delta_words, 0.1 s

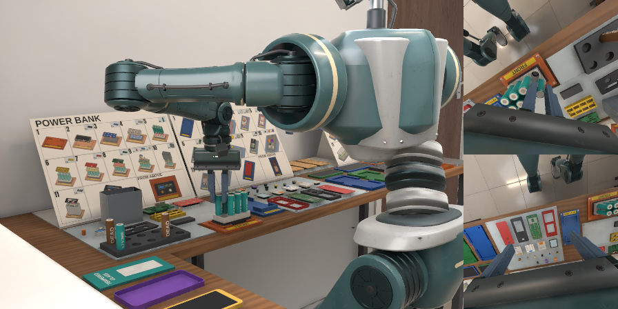R 197 186 1446, 0 100 0, -76 0 -65, 110. L -39 331 1263, 0 100 0, -100 0 8, 17. Base. Camera 402, 0 17 98, 100 2 0

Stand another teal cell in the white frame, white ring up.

R right 0 L right 0 open 15 B500500500
